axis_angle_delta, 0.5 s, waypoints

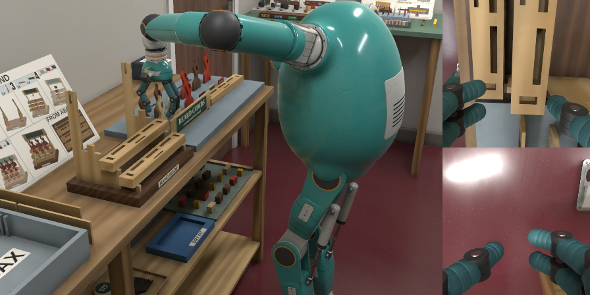R 15 -390 491, 1 -2 -100, 0 100 -2, 21, tips 0 -20 146, 12 18 146, -12 18 146. L 333 438 1017, 0 0 -100, 99 16 0, 53, tips 0 36 145, 12 -34 147, -12 -35 146. Base. Camera -600 1567 1586, 49 -76 -43, -84 -54 -1

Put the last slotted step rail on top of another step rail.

right position: 0.0 0.0 0.0; gripper: 2.1; thumb: 0.0 0.0 0.0; index: 0.0 0.0 0.0; middle: 0.0 0.0 0.0
left position: 1.2 -19.1 -1.7; rotation: -0.08 -0.05 -1.00 0.6; gripper: 5.4; thumb: 0.0 0.0 0.0; index: 0.0 -0.1 0.0; middle: 0.0 0.0 0.0
base: 0.0 0.0 0.0
